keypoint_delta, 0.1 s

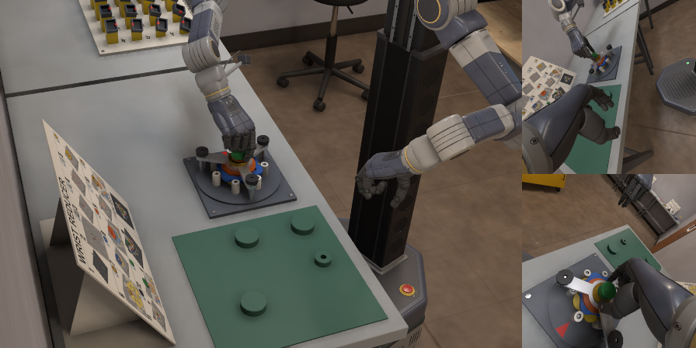R -9 1041 1376, 2 100 2, 66 0 -75, 24, tips 14 19 124, 15 73 126, 7 45 63, -10 43 56, -22 42 51. L 287 992 1173, 0 100 0, 82 0 -57, 40, tips 15 -19 125, 24 -75 126, 6 -74 125, -10 -40 66, -21 -39 60. Base. Camera 1125, 2 63 78, 100 -4 0

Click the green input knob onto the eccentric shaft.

R500491500496500504502500497t501498500i500505500m500500506r500498506l500498505 L500500500504500497497500502t500500500i500500500r500500499l500500500 B500500500
